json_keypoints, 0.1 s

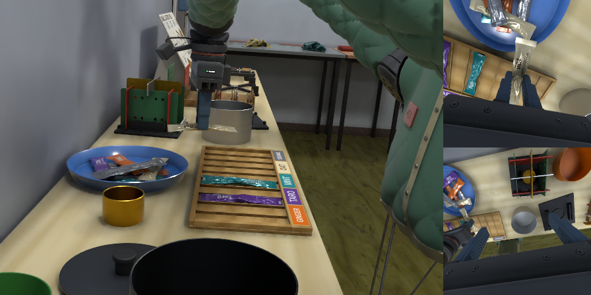R 613 -293 310, 0 0 -100, 0 -100 0, 110. L 561 -59 97, 3 0 -100, 11 -99 0, 19. Camera 579 915 328, -6 -96 -28, -100 4 6
{"right": {"points": [613.5, -293.2, 429.5, 613.2, -228.1, 309.6, 613.1, -358.1, 309.5]}, "left": {"points": [557.7, -58.9, 216.5, 563.3, -78.4, 96.6, 558.8, -39.5, 96.5]}}

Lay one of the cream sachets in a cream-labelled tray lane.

{"right": {"points": [613.8, -293.0, 429.6, 613.4, -227.9, 309.7, 613.4, -357.9, 309.5]}, "left": {"points": [512.0, -66.4, 205.3, 515.9, -86.0, 85.4, 515.1, -47.2, 85.3]}}
